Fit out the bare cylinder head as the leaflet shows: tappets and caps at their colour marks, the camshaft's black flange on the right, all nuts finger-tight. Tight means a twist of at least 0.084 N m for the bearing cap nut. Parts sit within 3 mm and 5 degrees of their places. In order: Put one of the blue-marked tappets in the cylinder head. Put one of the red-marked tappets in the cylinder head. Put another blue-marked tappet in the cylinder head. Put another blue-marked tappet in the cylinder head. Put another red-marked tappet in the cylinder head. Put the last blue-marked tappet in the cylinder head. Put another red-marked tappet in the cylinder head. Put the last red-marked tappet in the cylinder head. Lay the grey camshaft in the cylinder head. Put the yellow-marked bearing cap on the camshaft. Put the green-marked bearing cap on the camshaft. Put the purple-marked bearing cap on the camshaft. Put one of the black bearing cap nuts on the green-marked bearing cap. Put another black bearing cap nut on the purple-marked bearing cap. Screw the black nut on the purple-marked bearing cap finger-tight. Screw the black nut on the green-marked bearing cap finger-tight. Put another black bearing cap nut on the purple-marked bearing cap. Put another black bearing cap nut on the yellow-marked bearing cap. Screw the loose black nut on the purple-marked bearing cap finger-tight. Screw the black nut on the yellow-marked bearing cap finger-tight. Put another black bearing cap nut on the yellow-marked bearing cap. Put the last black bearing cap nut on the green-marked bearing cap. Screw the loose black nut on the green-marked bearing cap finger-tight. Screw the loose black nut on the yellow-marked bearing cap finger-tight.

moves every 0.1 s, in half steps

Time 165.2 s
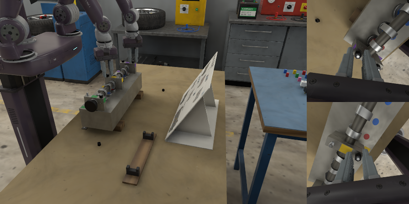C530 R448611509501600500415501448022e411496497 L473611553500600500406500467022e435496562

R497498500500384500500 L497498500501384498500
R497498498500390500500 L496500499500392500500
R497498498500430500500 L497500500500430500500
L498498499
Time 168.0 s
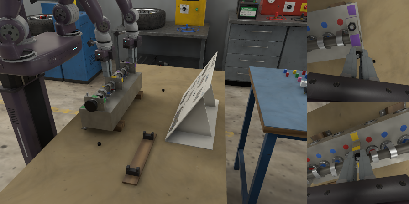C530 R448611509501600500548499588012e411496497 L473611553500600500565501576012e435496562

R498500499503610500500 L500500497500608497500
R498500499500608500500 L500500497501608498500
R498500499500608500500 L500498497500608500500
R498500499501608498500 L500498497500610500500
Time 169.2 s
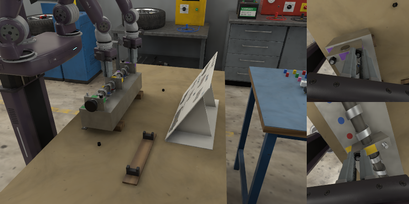C530 R448611509501600500587499450013e411496497 L473611553499600500574500433013e435496562

R498498499500502500517 L500498500501500498517
hold
L498500499
hold
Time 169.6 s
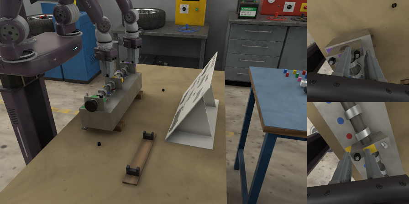C530 R448611509501600500586499449030e411496497 L473611553500600500574500432030e435496562

R496494499501498498500 L496494499
R497464498501496498500 L496478499
R495434491500488500500 L498462499500498500500
R487424464499456502500 L511456496500486500500
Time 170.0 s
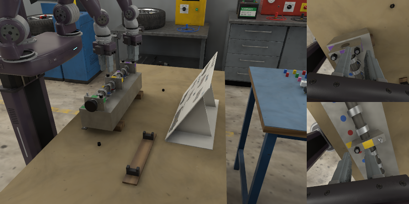C530 R447602507502600501590499457030e406492495 L474606553500600500575500434030e433494563

R483430438500424500500 L526460493500472500500
R482440422500408500500 L544476489500456500500
R483446415497404500500 L554494489500446500500
R484456411496402502500 L557510492500440500500
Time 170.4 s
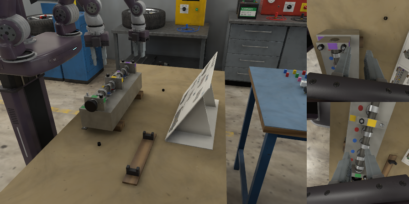C530 R444590491502600501598498522030e395483486 L484603551500600500593500463030e435495562

R482466407498402503500 L557522496500440500500
R485484404499402502500 L550534501501440498500
R487502400497404500500 L542542505501440498500
R490522403497404500500 L537548509501440498500
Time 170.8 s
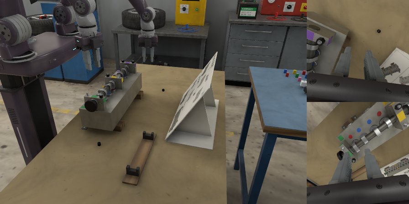C530 R441588470502600501559498581030e391481478 L494610551499600500600501507030e445503561

R494538408497402500500 L533552510500438497500
R497546411497402500500 L531554512500440497500
R497548411496404499500 L531554512501440498500
R496548412496404499500 L531552512501440498500
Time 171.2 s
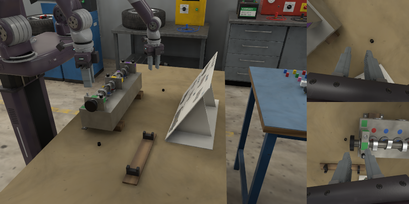C530 R441597453501600501501499600030e398486469 L501621553499600501589500545030e453514562

R496548412497404500500 L531552512500440497500
R496548412498404499500 L531552512500440497500
R496550412498402499500 L534552512500440497500
R497552413497402498500 L533552513501440498500
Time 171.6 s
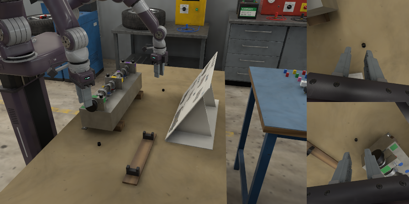C530 R440609432501600501428500570030e404494457 L509634555500600501556500583030e459526563

R499558420497404498500 L531550512501440498500
R502572443496404499500 L524546509500448497500
R508584471496402499500 L517542508500458497500
R512588504498402499500 L508534506500470497500
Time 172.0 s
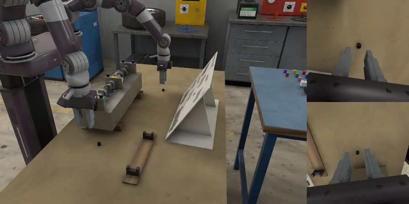C530 R442625422500600501400500506030e411506446 L514644557500600501523499597030e463538564

R515586532501408498500 L502526504500480500500
R513580554513436500500 L500514503
R512572563525466504500
R509556553525486507500 L499500502500500497500
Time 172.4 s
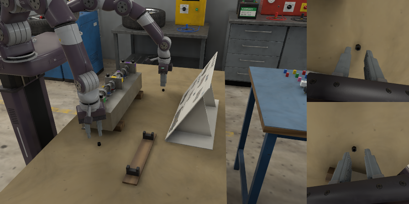C530 R445641433496599512406500466030e420520444 L514646557500600501517499599030e464541564

R504540537519496505500
R501520521510500503500 L497498500
R498506509
R499500502501500498500
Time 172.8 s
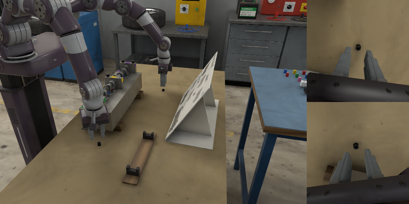C530 R446645437494598518406500465030e423527443 L514647557500600501517499599030e464541564

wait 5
R499498502
hold
hold
R502516501500506500500 L498516503500506500500
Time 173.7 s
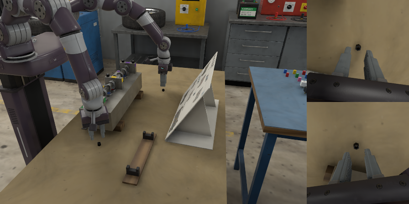C530 R446646437494598519406501465030e423527443 L514647557500600501517499599030e464541564

R503536502499512502500 L498536503499512502500
R503542502 L499544502499510502500
R502538501498504499500 L499538502498504499500
R497522500 L499522502
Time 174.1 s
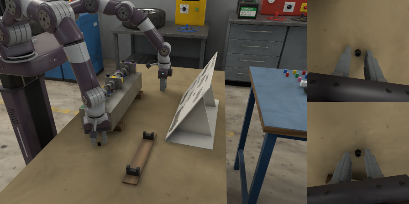C530 R447653437494598519404500471030e425534442 L514654557499600500523500597030e465549564

hold
hold
R499498502
R500498500500500500470 L497500500500500500470
